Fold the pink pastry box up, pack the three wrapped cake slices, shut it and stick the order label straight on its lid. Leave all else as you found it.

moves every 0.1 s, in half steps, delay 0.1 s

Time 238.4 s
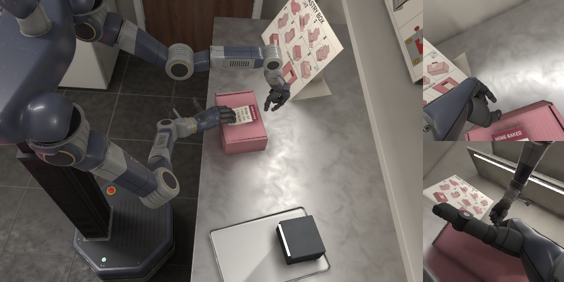C556 R519767451568568529564426521055t623511537i524580627m503582625r488581621l473583609e467724357 L562761458467593482411463471009t515470625i515437626m507456574r490460566l479461559e477706461

Ri494501498 L491536499502500493500
R506512500i494502498m501485497 L489522497
R513510502i497502498 L487512498
R522510503i501500500m500486498 L491504499
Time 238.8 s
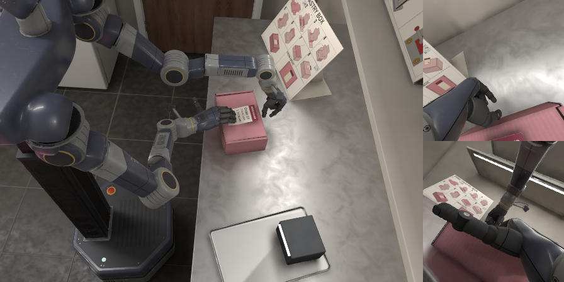C556 R519767451568567529564426521055t623511537i518581625m504581625r488581621l473583609e467724357 L561767458471594483410467471009t515470625i515437626m507456574r490460566l479461559e474711461

R528512503i504499501m500489500
R534514502m499493503
R537516503m499495503e514486510
R537516503m498497503 Lt499500500
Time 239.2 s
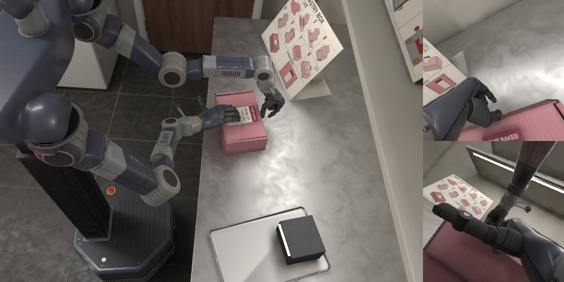C556 R525766452568567529564426521052t623511537i520581625m504577624r488581621l473583609e470722359 L560768457471594483410467471009t516470625i515437626m507456574r490460566l479461559e473712460

R537516503i501500500m498500503
R534514502m498501502
R534512502m500499501 L500500500
R534508502m502494498
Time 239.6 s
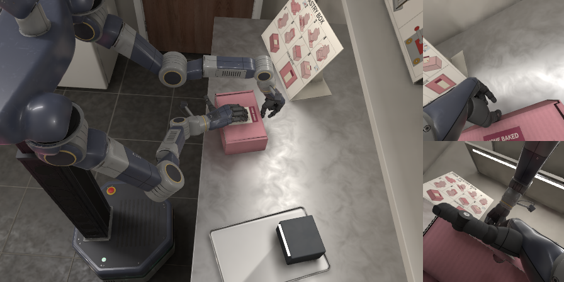C556 R531767453568568529565426521056t623511537i521581625m502584627r488581621l473583609e471721361 L560768457471594483410467471009t515470625i515437626m507456574r490460566l479461559e473712460

R532506502499498504500i499499500m503493497
R532506502i499498500e513486513
R530508503i499497500e514486517
R520508502m500496500
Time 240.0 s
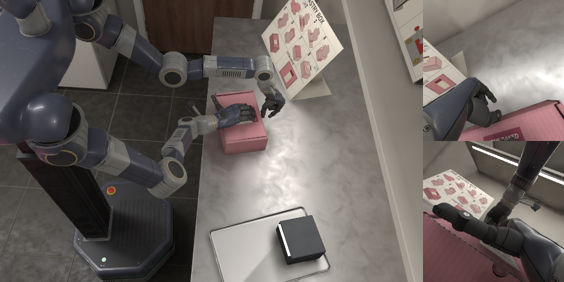C556 R539766454567568529565427522055t623511537i521580625m505582624r488581621l473583609e474718364 L560768457471594483410467471009t515470625i515437626m507456574r490460566l479461559e473712460

R508508499i500498500
Ri501498500
Ri501499500
Ri502500500m501495499
hold
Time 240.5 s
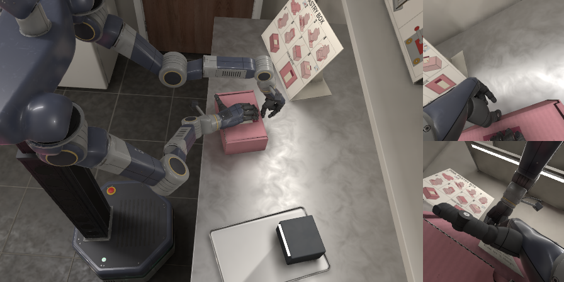C556 R540766455567568530565427521054t623511537i521579625m505582624r488581621l473583609e474718364 L560768457471594483410467471009t515470625i515437626m507456574r490460566l479461559e473712460

Ri501501501m501495499
Ri499501501 L500502500
Ri498501501
Ri496500500
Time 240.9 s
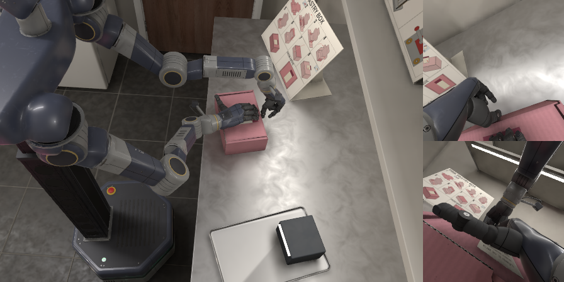C556 R540766454567568530565427521055t623511537i522581626m507581623r488581621l473583609e474718364 L560768457471594483410467471009t515470625i515437626m507456574r490460566l479461559e473712460

Ri496498499
Ri498498498
R496500499i500499499
R487484498499498503500i502499500
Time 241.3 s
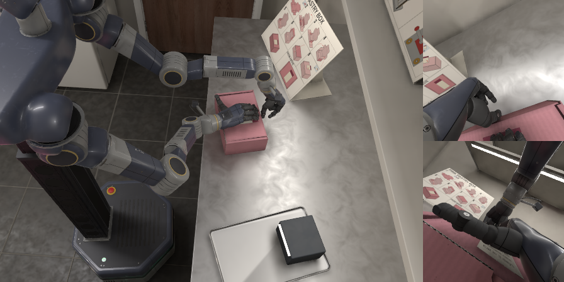C556 R540766455567568529565427521055t623511537i519581625m506581623r488581621l473583609e474717364 L560768457471594483410467471009t515470625i515437626m507456574r490460566l479461559e473712460

R463476489501496502500
R427484469e483516447
R404496457e471524442
R399500455e465526444
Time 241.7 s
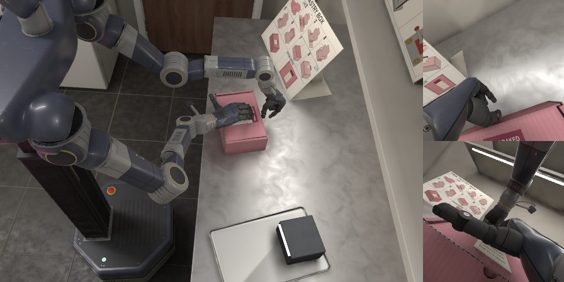C556 R532764452566569531565428523052t623511537i521580625m507577623r488581621l473583609e472720357 L561769458471594483410467471009t515470625i515437626m507456574r490460566l479461559e473712460

R421504464e471520461
R463514483
R491522497
R498524501
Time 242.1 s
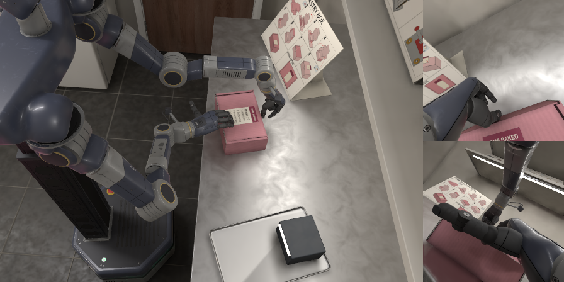C556 R516765444566569531565428522052t623511537i521580625m507577623r488581621l473583609e466724348 L560768457471594483410467471009t515470625i515437626m507456574r490460566l479461559e473712460

R507518502
R522512503
R535510505i501500500
R542508506e519488513
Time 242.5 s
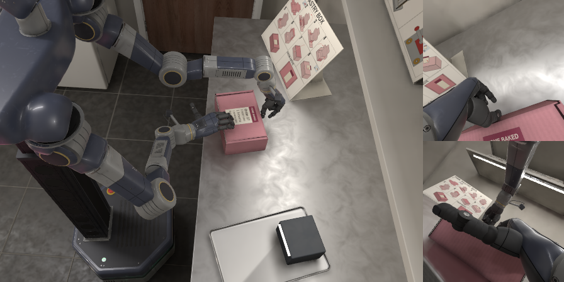C556 R518767445567568531564427522054t623511537i521580625m507581623r488581621l473583609e466724350 L560768457471594483410467471009t515470625i515437626m507456574r490460566l479461559e473712460

R542508506e519486513
R542508506e517488513
R539508504i500498501e515488514
R541506504i499498501
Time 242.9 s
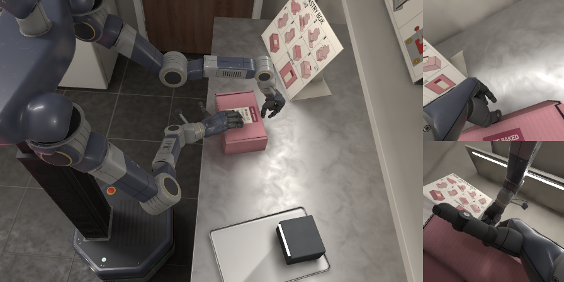C556 R527767447567568531564427522055t623511537i522581625m507581623r488581621l473583609e470721353 L560768457471594483410467471009t515470625i515437626m507456574r490460566l479461559e473712460

R541506504
R541508504i498497500
R542506506i498497499
R542506506i499499498
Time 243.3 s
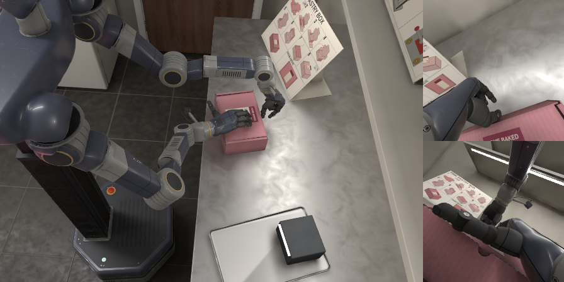C556 R535767448567568531564427522054t623511537i521580626m507581623r488581621l473583609e472720355 L560768457471594483410467471009t515470625i515437626m507456574r490460566l479461559e473712460

R528498502i500501498
R508484498i501502499e511490494
R478478503i502502500e503496491
R444484516i501501501e491508499
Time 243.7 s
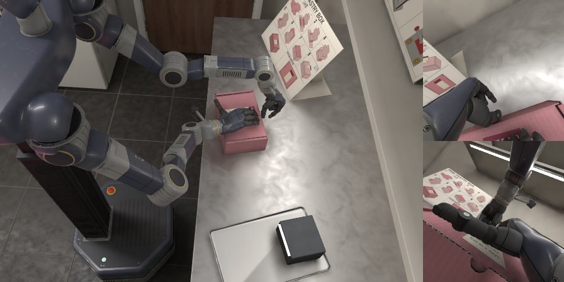C556 R540765448566569531565428522052t623511537i520580624m507578623r488581621l473583609e474718356 L561769458471594483410467471009t515470625i515437626m507456574r490460566l479461559e473712460

R425494522e484516509
R420498526e482518514
R423500527e481518519
R424502526e482516523
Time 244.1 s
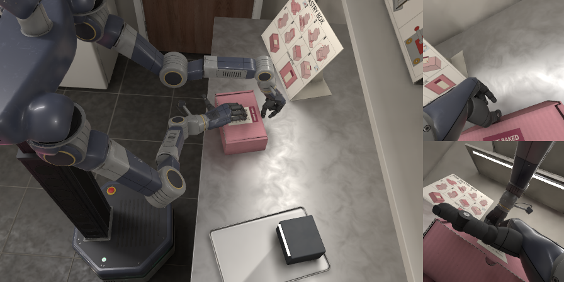C556 R526763453566569531565428522052t623511537i521581625m507577623r488581621l473583609e471721357 L560768457471594483410467471009t515470625i515437626m507456574r490460566l479461559e473712460

R443506518
R473512507
R492518501
R497522499
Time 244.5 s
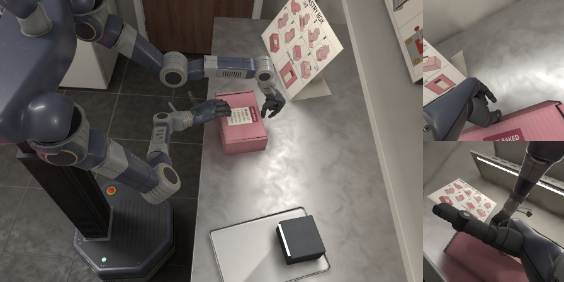C556 R514765457566569531565428523052t623511537i521581625m507577623r488581621l473583609e467724361 L560769458471594483410467471009t515470625i515437626m507456574r490460566l479461559e473712460

R506518500
R522512503
R537510505
R544510505e516486512
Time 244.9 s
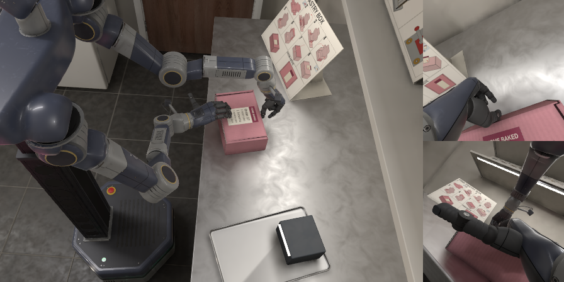C556 R516767457567568531564427522054t623511537i521581625m507581623r488581621l473583609e467724362 L560768457471594483410467471009t515470625i515437626m507456574r490460566l479461559e473712460

R542508506e517484513
R539508504i499499501e514488512
R541508504i499498501e512488511
R541506504
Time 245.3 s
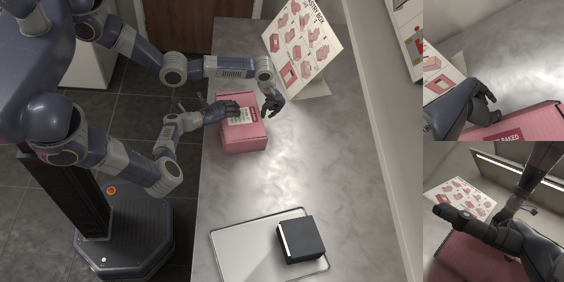C556 R524767459567568531564427522055t623511537i521581625m507581623r488581621l473583609e470721365 L560768457471594483410467471009t515470625i515437626m507456574r490460566l479461559e473712460

R541506504i500497501
R541508504i500498500
R541508504i501498499
R541508504i501500499
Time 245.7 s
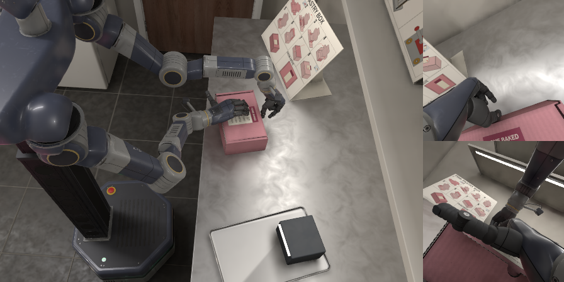C556 R534766460567568531564427522054t623511537i521579626m507581623r488581621l473583609e472719368 L560768457471594483410467471009t515470625i515437626m507456574r490460566l479461559e473712460

R534508502i501502498
hold
Ri499503499
Ri499501501
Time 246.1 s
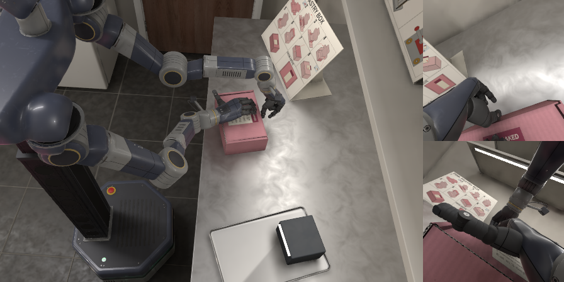C556 R539766461567568531564427522054t623511537i522581624m507581623r488581621l473583609e473718370 L560768457471594483410467471009t515470625i515437626m507456574r490460566l479461559e473712460

Ri499500501
Ri500498501
Re487514498
Re473526496
R501508497e469528495
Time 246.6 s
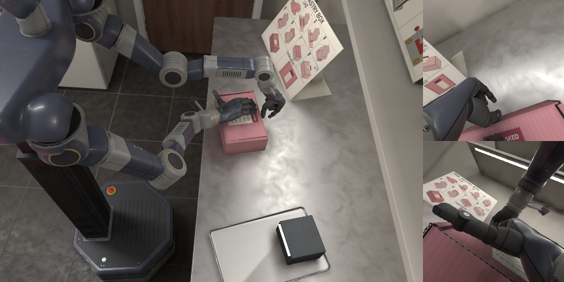C556 R539766461567568531564427522054t623511537i521581625m507581623r488581621l473583609e470721369 L560768457471594483410467471009t515470625i515437626m507456574r490460566l479461559e473712460

Re470526499
Ri500499501e469526502
Re467524502
R501508497e468522504
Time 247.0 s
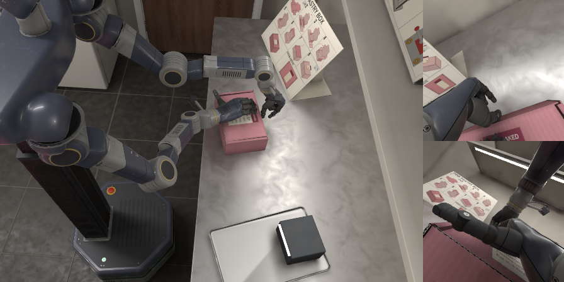C556 R539766461567568531564427522054t623511537i521580626m507581623r488581621l473583609e465725369 L560768457471594483410467471009t515470625i515437626m507456574r490460566l479461559e473712460

Ri500498500e471520507
Re471518509
R493490490i500499499 L507488502t500508500i500492500
R477462480i500500498 L518474503t500516500i500484500
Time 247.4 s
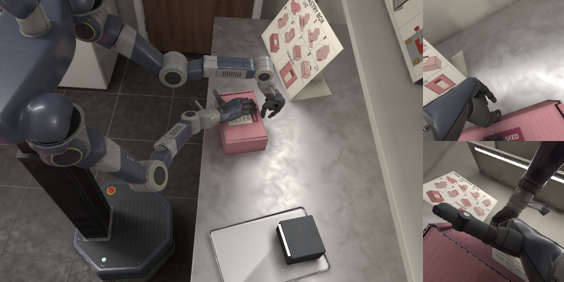C556 R539766461566568531565427523054t623511537i521580626m507580623r488581621l473583609e458730370 L560768457471594483410467471009t515470625i515437626m507456574r490460566l479461559e473712460

R459450465 L516450503t500517500i500483500
R442466449i500501500 L499422504
R433482442i500501501 L475410508501502496500
R430486440 L454418515503506491500
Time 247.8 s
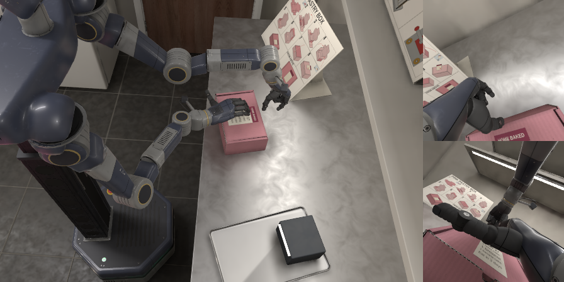C556 R529759452565569531566428523052t623511537i521580625m507577623r488581621l473583609e447736360 L563755459472594483410468471034t514487625i515419626m507456574r490460566l479461559e476708461

R433490442 L435440521504510486500
R435490443 L421462528505514484500
R437490442 L409476531507518481500
R439490440498498501500 L405480533507518481500
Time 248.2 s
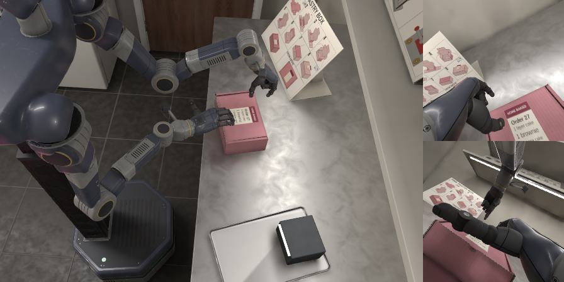C556 R514756439565569531565428523052t623511537i521580625m507577623r488581621l473583609e420741355 L548743464482598489404480478036t514488625i515419626m507456574r490460566l479461559e465721461

R441492435 L405480531505518482500
R446494431496496499500 L407482530506518479500
R450496428496494499500 L407482532506518479500
R451496427496492501500 L407482532507518481500
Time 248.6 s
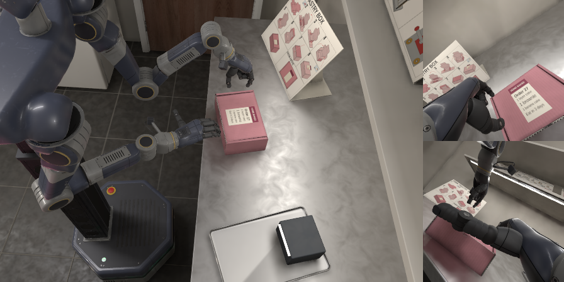C556 R502755425565570531565429526052t623511537i521580625m507577623r488581621l473583609e390735359 L528739471498600495400497491036t514488625i515419626m507456574r490460566l479461559e446734464

R451496427496492501500 L407482530507518481500
R450494428496494501500 L407480530506518479500
R464492446496496501500 L431484522503512484500
L470494510503506495500
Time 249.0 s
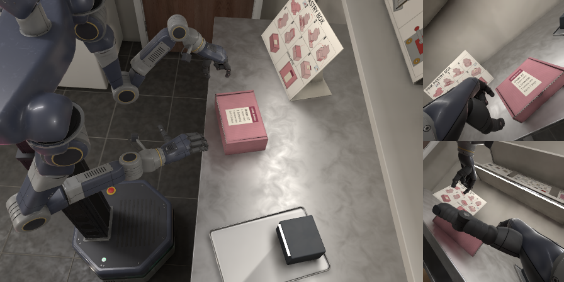C556 R491753408562572532564430533052t623511537i521580625m507577623r488581621l473583609e380726338 L508734479514599499401514504036t514488625i515419626m507456574r490460566l479461559e423740464

R499502496
hold
R501500502
hold
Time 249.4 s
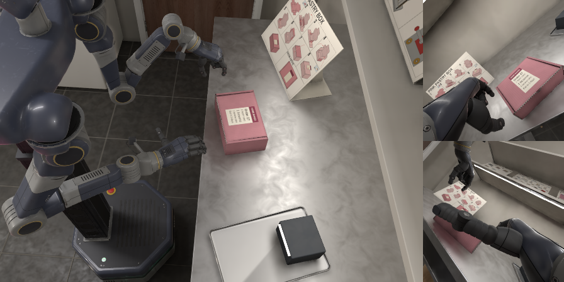C556 R491754408562572532564431533052t623511537i521580625m507577623r488581621l473583609e380726338 L508735479514599500401514505036t514488625i515419626m507456574r490460566l479461559e423740464

L496498499
hold
hold
R496500501 L496500501
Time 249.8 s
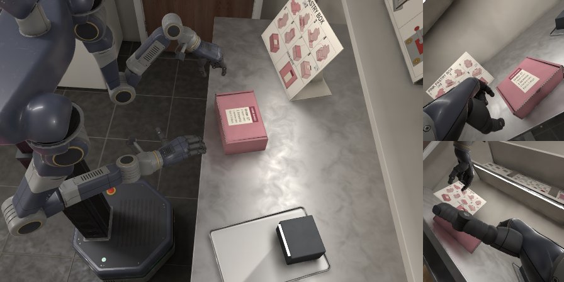C556 R491753408562572532564431533052t623511537i521580625m507577623r488581621l473583609e380726338 L508734479514599500401514505036t514488625i515419626m507456574r490460566l479461559e423740464

hold
hold
R498498501
hold
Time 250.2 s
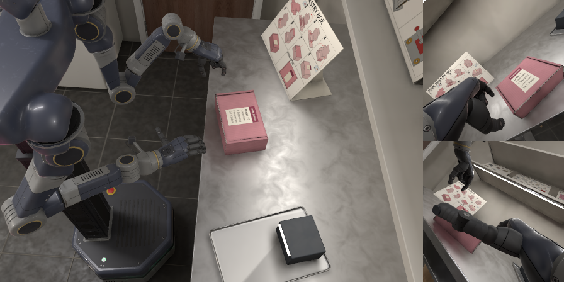C556 R490753408562572532564431533052t623511537i521580625m507577623r488581621l473583609e380726338 L507735479514599500401514505036t514488625i515419626m507456574r490460566l479461559e423740464

hold
hold
hold
hold
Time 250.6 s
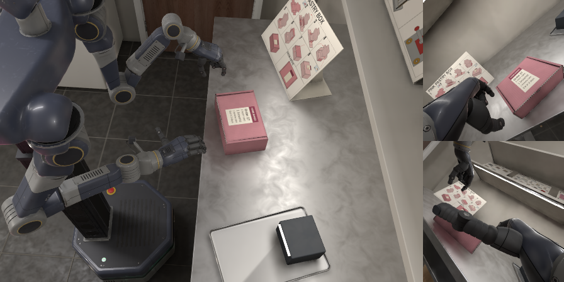C556 R491753408562572532564431533052t623511537i521580625m507577623r488581621l473583609e379726338 L507735479514599500401514505036t514488625i515419626m507456574r490460566l479461559e423740464

hold
hold
hold
hold
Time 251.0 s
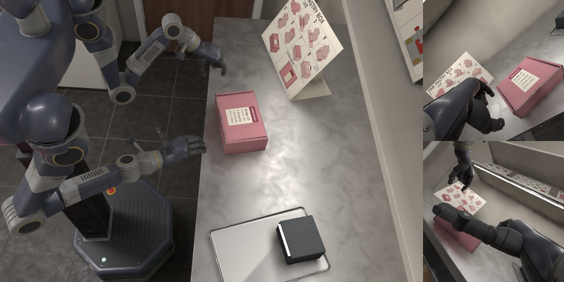C556 R491753408562572532564431533052t623511537i521580625m507577623r488581621l473583609e379726338 L507735479514599500401514505036t514488625i515419626m507456574r490460566l479461559e423740464

done
